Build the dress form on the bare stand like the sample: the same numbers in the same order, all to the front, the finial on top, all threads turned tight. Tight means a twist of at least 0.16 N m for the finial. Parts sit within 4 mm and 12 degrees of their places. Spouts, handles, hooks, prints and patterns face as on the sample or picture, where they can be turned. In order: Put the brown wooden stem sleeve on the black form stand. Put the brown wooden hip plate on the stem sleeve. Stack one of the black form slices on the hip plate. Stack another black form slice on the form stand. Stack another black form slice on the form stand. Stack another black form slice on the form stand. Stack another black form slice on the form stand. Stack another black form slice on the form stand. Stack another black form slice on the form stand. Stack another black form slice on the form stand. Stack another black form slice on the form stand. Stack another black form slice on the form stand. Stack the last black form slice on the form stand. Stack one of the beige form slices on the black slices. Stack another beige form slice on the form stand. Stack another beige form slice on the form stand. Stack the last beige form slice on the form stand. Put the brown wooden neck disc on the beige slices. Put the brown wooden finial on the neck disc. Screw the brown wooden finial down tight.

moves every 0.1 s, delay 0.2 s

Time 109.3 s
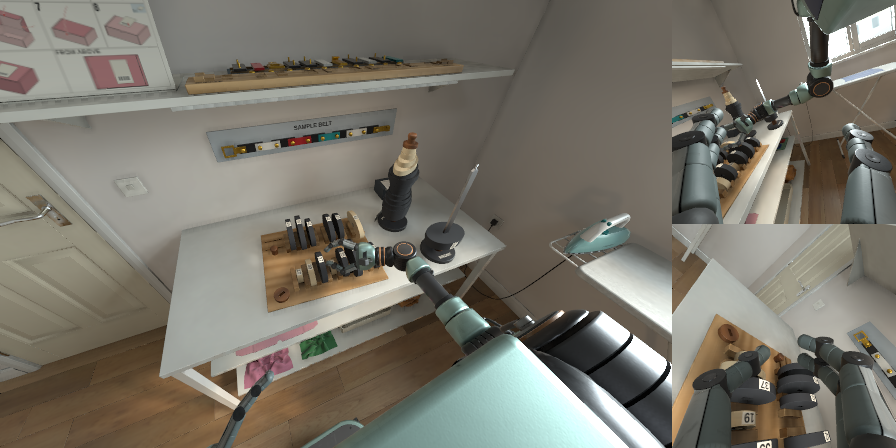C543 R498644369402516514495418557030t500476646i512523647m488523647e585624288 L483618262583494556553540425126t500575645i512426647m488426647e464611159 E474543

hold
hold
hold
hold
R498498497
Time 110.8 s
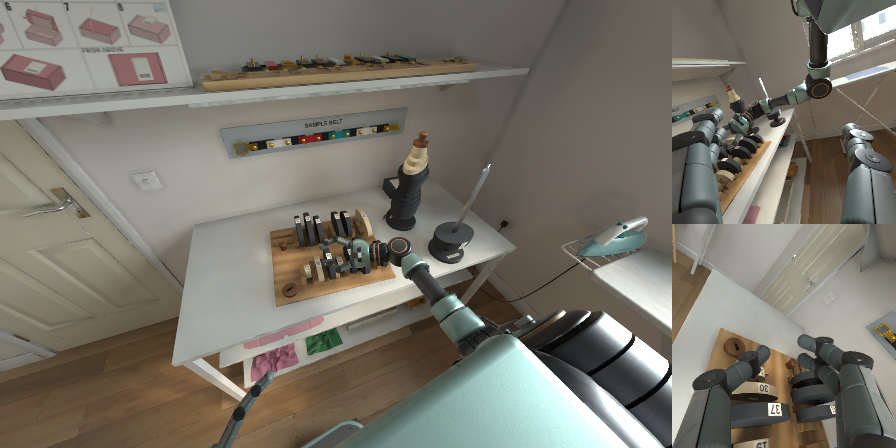C543 R493644370404524516494430572030t500476646i512523647m488523647e580625287 L482618262583495556553540425126t500575645i512426647m488426647e462611156 E474543

R491499512486511495500
R493500514486512495500
R493499515487512496500
R494499516488513497500
R495500516488514498500
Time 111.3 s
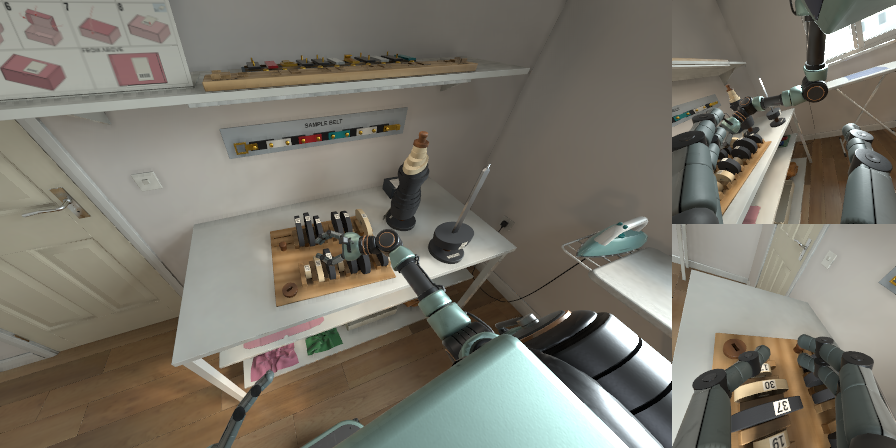C543 R489644378411538525504452587030t500476646i512523647m488523647e573626290 L482618262583495556553540425126t500575645i512426647m488426647e462611156 E474543

R495500516489515498500
R496500517489515498500
R496500518490516498500
R497500518490516499500
R497500518491516500500
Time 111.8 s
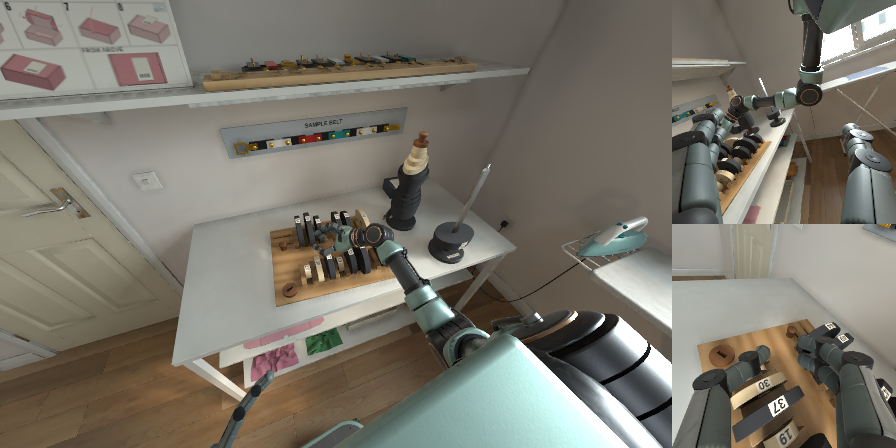C543 R486645386420547536524469592030t500476646i512523647m488523647e566627293 L482618262583495556553540425126t500575645i512426647m488426647e462611156 E474543

R497500518491517500500
R498500518492517500500
R497499517493517501500
R497499517493517501500
R497499517493517501500
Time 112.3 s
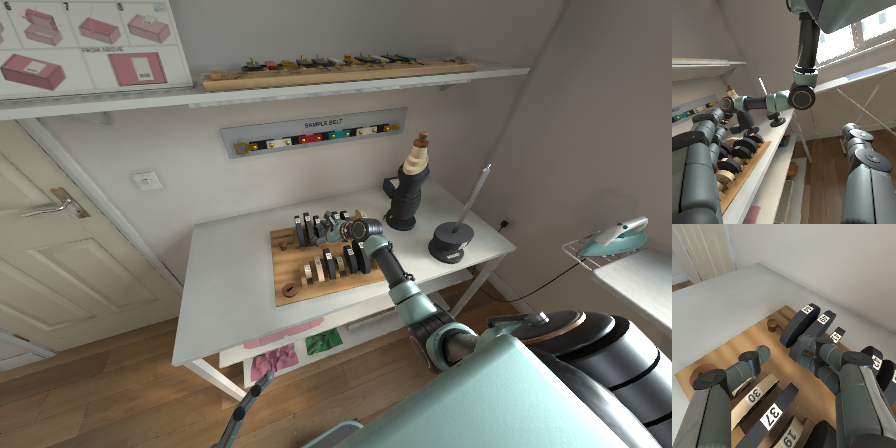C543 R485646398434555551553485584030t500476646i512523647m488523647e556626296 L482618262583495556553540425126t500575645i512426647m488426647e463611156 E474543

R497499516494518501500
R496499516494518501500
R495498515495518501500
R494498514496518501500
R493498513496518502500
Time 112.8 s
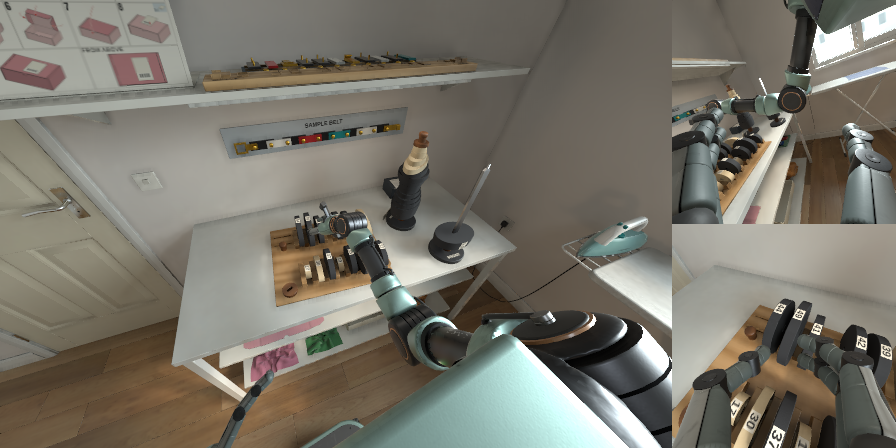C543 R484646407451561562577496564030t500476646i512523647m488523647e546624299 L482618262583495556553540425126t500575645i512426647m488426647e463611156 E474543

R491497512497518502500
R489497510498518501500
R487496507498516500500
R488496505499513500500
R491497503500509499500
